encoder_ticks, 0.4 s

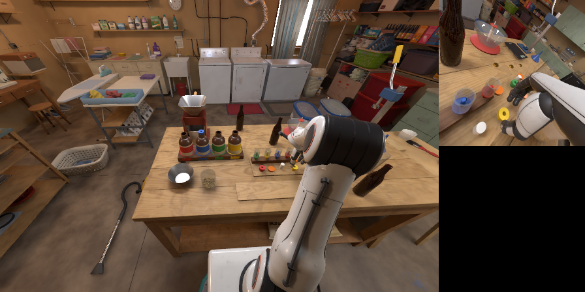R joints 27 25 105 -59 34 70, 602 -356 78, 1 0 -100, 41 -91 0, 50, tips 22 31 177, 34 102 178, 9 102 178, -14 57 94, -31 55 84. Torso joints 573. Base. Camera 26 151 748, 75 -4 -66, -5 -100 0
2361,2327,3241,1381,2431,2844,50,22,31,177,34,102,178,9,102,178,-14,57,94,-31,55,84,573,0,0,2048

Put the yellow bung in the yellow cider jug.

2357,2351,3246,1342,2412,2900,51,22,31,177,33,102,178,9,103,177,-14,57,94,-30,55,84,573,0,0,2048
